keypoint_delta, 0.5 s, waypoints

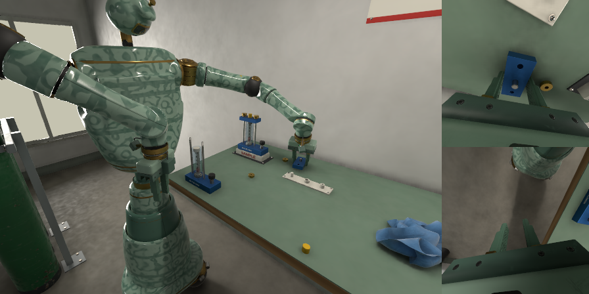R -178 353 503, -1 100 0, 32 0 95, 31. L 369 441 869, 13 97 21, -83 -1 55, 45. Base. Camera 467, 0 39 92, 100 1 0

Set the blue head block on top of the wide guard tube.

R500500501500500498500501498 L407434475483503479481502520 B500500500
